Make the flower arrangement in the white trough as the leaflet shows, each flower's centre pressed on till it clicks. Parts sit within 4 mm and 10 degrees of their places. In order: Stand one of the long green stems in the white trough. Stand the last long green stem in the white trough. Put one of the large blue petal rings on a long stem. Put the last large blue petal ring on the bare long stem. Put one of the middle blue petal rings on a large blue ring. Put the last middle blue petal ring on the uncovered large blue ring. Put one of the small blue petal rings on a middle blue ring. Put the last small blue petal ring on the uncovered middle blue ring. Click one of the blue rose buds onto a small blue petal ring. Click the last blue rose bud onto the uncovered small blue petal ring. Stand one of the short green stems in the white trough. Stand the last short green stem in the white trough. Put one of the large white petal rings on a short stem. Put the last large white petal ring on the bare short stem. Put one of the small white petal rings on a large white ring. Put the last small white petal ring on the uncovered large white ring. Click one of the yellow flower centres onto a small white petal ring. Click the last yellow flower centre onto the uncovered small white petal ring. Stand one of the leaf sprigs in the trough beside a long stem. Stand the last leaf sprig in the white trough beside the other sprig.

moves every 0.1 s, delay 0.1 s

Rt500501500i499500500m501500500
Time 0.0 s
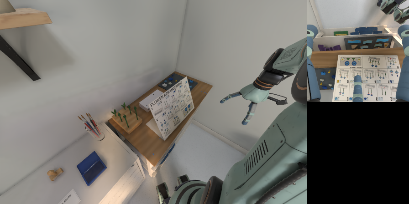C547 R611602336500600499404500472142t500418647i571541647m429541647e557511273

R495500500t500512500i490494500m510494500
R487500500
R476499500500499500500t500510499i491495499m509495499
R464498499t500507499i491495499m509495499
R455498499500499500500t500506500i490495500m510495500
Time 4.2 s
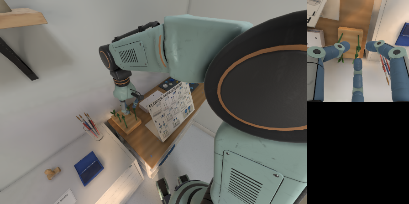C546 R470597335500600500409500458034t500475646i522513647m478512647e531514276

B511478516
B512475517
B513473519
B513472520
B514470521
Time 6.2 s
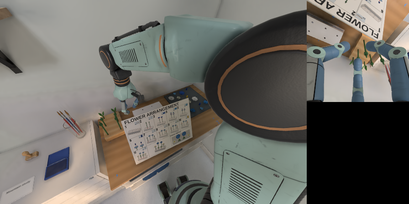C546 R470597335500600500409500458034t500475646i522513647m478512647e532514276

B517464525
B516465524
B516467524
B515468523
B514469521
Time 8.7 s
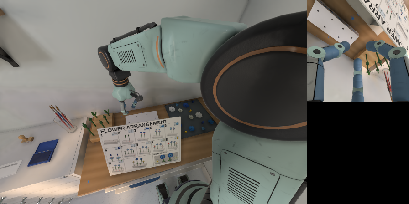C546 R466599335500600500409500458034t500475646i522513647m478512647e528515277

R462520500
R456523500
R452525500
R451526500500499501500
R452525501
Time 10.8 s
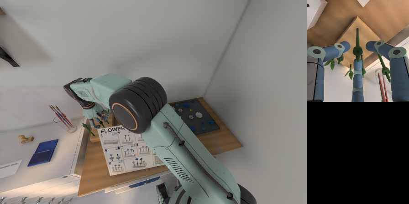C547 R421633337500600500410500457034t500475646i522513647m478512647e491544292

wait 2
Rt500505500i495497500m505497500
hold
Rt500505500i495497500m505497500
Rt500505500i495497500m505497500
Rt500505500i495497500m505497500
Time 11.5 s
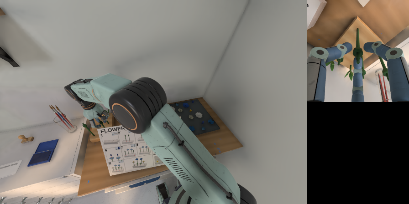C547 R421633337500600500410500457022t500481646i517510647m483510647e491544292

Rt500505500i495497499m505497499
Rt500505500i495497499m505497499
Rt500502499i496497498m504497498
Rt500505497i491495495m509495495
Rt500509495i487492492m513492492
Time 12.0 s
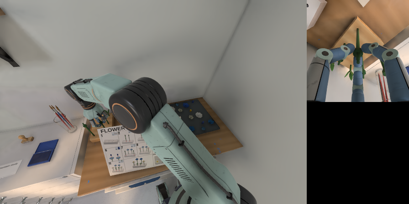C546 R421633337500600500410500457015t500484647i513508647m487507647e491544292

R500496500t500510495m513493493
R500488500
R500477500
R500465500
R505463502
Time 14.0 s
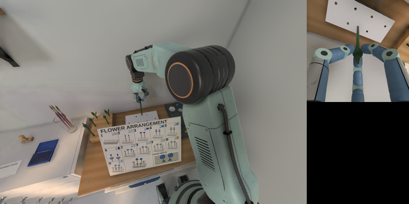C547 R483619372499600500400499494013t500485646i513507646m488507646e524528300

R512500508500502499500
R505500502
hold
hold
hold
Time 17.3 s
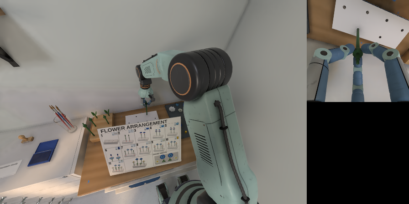C546 R488632374499600501400499497016t500484646i514508647m486508647e524531303

hold
Ri501500500m499501500
Rm499501500
Ri501501500
hold
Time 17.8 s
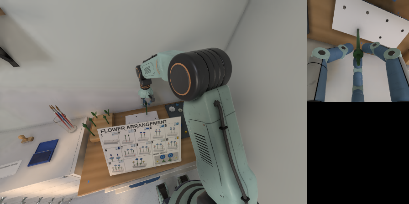C547 R488632374499600501400499497020t500482646i515509647m484509647e524531303

hold
R500493500t500493500i506503500m494504500
R500484500i506503500
R499472499m495503500
R497465498
R487471493500498500500
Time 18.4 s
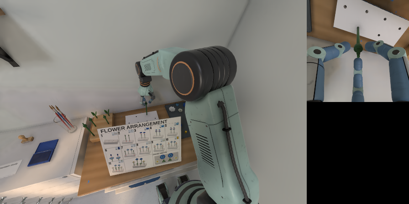C547 R488623373499600501400499497033t500475646i521512647m479513647e525528300

R475482488500496500500
R464493483500494500500
R458500479500493500500
R454503477500493500500
R454503478500493500500
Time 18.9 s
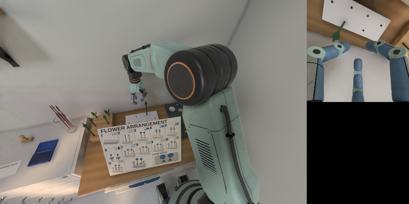C547 R470617365500600502401500487034t500475646i522512647m478513647e518528296

R455502478500492500500
R454502478500492501500
R455502478500493501500
R455503478500493501500
R455503478500492501500
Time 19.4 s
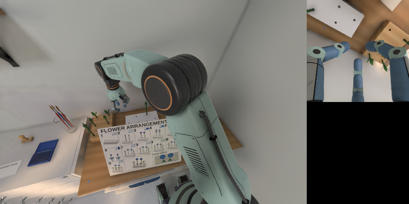C547 R445618353499600502404500473034t500475646i522512647m478513647e506533294

R454503477500492500500
R454502477500493500500
R454502478500493501500
R454503478500492501500
R454503478500492501500
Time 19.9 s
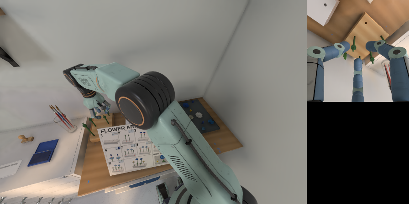C546 R420620341499600502409500460034t500475646i522512647m478513647e490544292

R458503480500493501500
R463502481500494501500
R473501487500496500500
R483501492500497500500
R492501496
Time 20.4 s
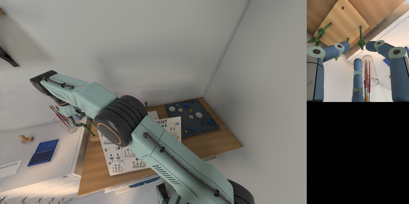C546 R401621332499600502413500450034t500475646i522512647m478513647e478559289

hold
R500500500
hold
R500501500
R500506500
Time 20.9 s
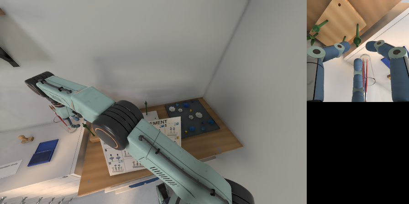C547 R399621331499600502414500449034t500475646i522512647m478513647e477560289

R500512501
R500521502
R500525501
R500521501
R500515501
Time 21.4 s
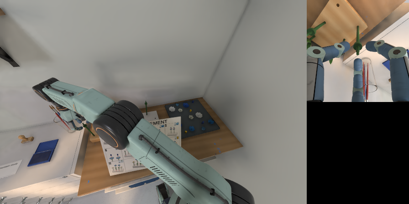C547 R399630331499600502414500449034t500475646i522512647m478513647e477561290

R500508500
hold
hold
hold
Rt500504500i496498500m504497500
hold
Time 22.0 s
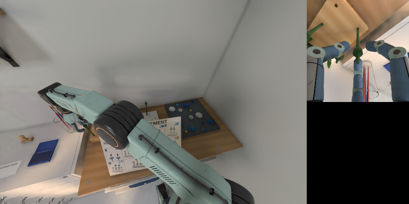C547 R399633331499600502414500449034t500475646i521512647m478513647e477561290

Rt500504500i496497500m505497500
Rt500504500i496497500m505497500
Rt500504500i496497500m505497500
Rt500504500i495498500m505497500
Rt500504500i495498500m505497500
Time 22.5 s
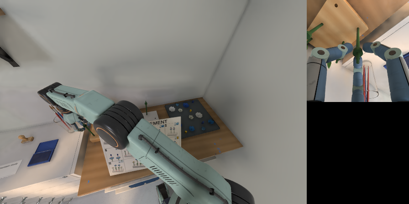C547 R399633331499600502414500449018t500482646i515508647m486508647e477561290

Rt500504501i497499500m503499500
Rt500502499i496498498m505498498
Rt500505496i491495494m509495494
Rt500509495i487492492m514492492
hold
R500498500m512493493
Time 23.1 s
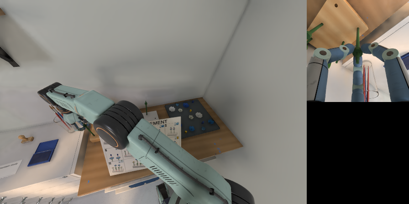C547 R399633331499600502414500449013t500484646i513507646m488507647e477561290

R500492500
R500483500
R500471500
R502462501
R510466505500499500500
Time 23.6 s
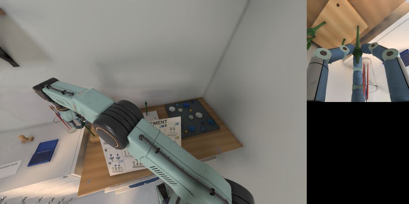C547 R399624331498600502414500449013t500484646i513507646m488506646e478560289

R521477511500497500500
R533489519500495500500
R541498524500494500500
R544502526500494500500
R545502526500494500500
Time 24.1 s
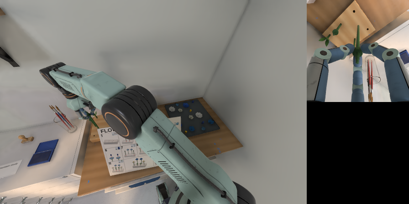C547 R415616340498600502418499442013t500484646i513507646m488506646e491544292

R545502526500494499500
R545502526501494499500
R545502526501494500500
R545502526500494500500
R545502526500494499500
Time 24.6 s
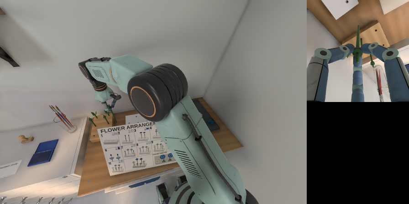C546 R440617355497600502426499433013t500484646i513507646m488506646e506535296

R544502526500494499500
R542502524500495499500
R537502522500495499500
R528502516501496500500
R517501510501498500500
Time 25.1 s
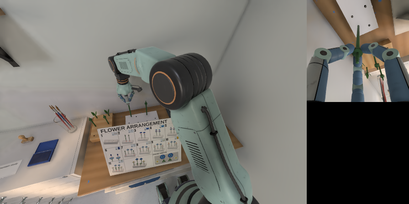C547 R463618368498600501433499426013t500484646i513507646m488506646e516532299

R508500505
R502500501
R500500500
hold
R500501500
R502504500500500499500
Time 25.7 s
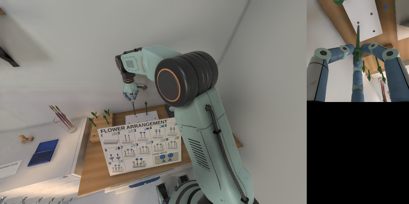C546 R466618369498600502434500425013t500484646i513507646m488506646e516531300

R504507500
R503508500500500499500
R502507500
R500508500
R500509500
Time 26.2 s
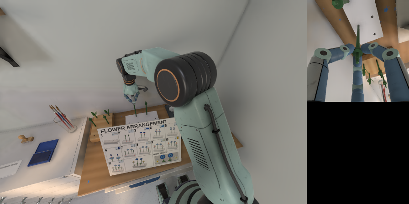C546 R467622369499600502434501425013t500484646i513507646m488506646e516532301

R500513500
R500515500
R500517500
R500516500
R500511501t500509495i489493494m512495493
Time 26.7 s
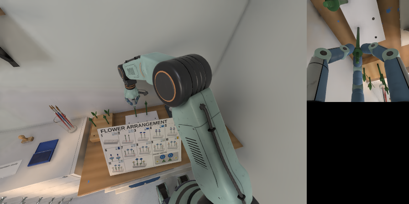C547 R467630369499600502434501425013t500484646i513507646m488506646e515534302

R500507500
R500504500
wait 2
Rt500504498i494497497m506497497
R500501500t500500501i499500500m501500500
Rt500498500i502501500m499501500
Rm499501500
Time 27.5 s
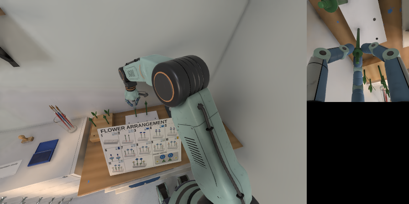C546 R467632369499600502434501425016t500483646i514508647m487507646e515535303

hold
R500500500
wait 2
R500492500t500488500i511506500m488507500
R500483500t500477501i520512500m479512500
R500471498t500481501m481511500
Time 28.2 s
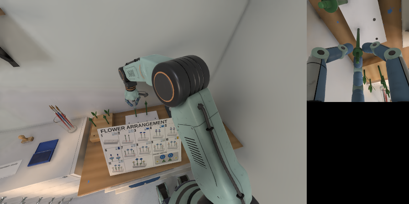C547 R467630369499600502434501425030t500475646i520511646m481511646e515534302

R501464496
R503470486499504500500t500497500
R506482476499508500500m498501500
R512494469500510500500t500499500
R519503468500511500500
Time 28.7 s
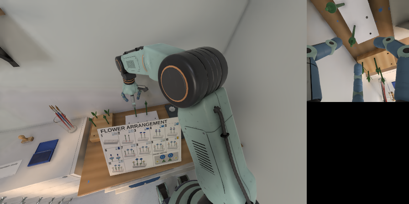C547 R469616362499600502428500430064t500460647i535520646m466520646e521525293

R525512478499513500500
R531518491499515500500
R537522500499515500500
R542525503499515499500
R544527503499516499500
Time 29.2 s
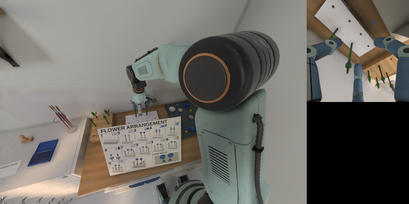C547 R486625354499600501413500451064t500460647i535520646m466520646e528520289

R545527502500516500500
R544527502500515500500
R543526503500514499500
R544527504500515499500
R545527503500515499500
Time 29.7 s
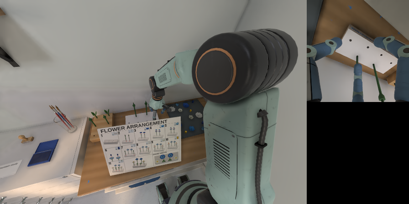C546 R510640356499600501402500478064t500460647i535520646m466520646e535521293

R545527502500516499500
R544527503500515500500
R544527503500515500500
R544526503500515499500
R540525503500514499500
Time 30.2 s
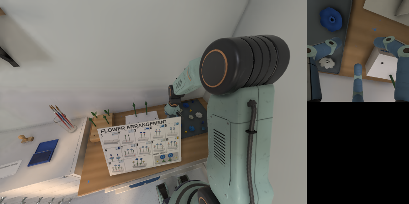C547 R535655357499600500400499508064t500460647i535520646m465520646e542525301

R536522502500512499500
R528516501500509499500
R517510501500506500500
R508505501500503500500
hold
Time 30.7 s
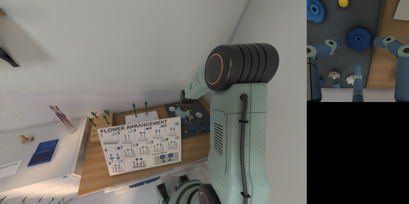C546 R550664358499600500403499526064t500460647i535520646m465520646e547530307

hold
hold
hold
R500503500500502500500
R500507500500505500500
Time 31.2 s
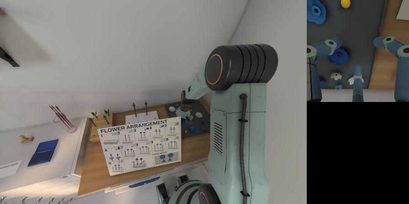C546 R550664358500600500403500526064t500460647i535520646m465520646e547530308

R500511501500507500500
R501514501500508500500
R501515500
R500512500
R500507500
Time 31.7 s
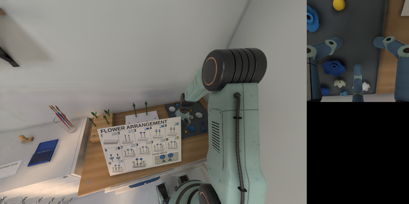C547 R550671358500600500407500536064t500460647i535520646m465520646e547534312

hold
hold
R500492500500501500500
R500482500
R501471501
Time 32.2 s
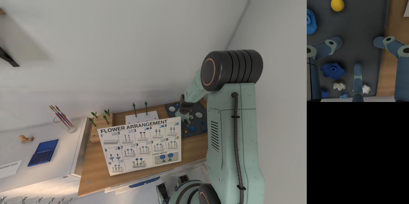C547 R550669358500600500407500536064t500460647i535520646m465520646e547532310

R503465503
R506471508500503500500
R508483512500506500500
R510494514500510500500
R510501514500514500500
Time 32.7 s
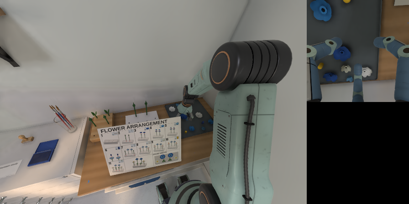C546 R553656362500600500409500542064t500460647i535520646m465520646e549527305

R512508516500517500500
R514512519500517500500
R514514520500516500500
R513514519500515500500
R510511514500511500500
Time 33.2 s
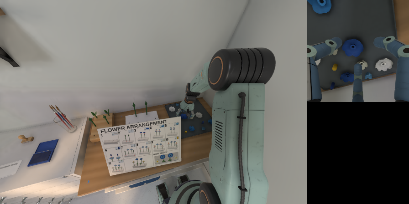C547 R560661371500600500426500568064t500460647i535520646m465520646e552535313

R507507509500507500500
hold
R500501501
hold
R500500500
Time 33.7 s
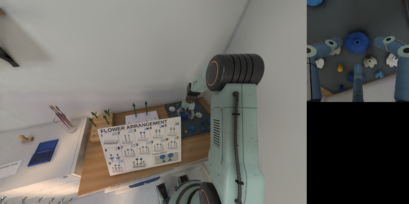C546 R563664375500600500433500574064t500460647i535520646m465520646e553538315

R500501500
R501508500
R501516500
R501519501
R501517501
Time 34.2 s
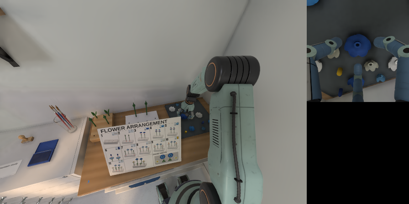C547 R563670375500600500433500574064t500460647i535520646m465520646e554541318

R500509500
R500503500
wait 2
Rt500505500i496498500m504497500
hold
R500500499t500505500i496498500m504498500
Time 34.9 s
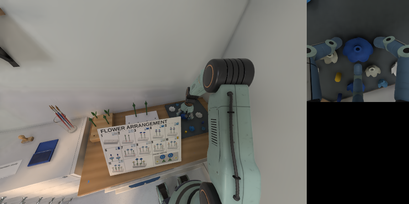C547 R563672375500600500433500574060t500462647i534519646m467519646e554542319

Rm503499500
Rt500503499i497498499m503498499
hold
R500495500i497498500
R500487500m502499500
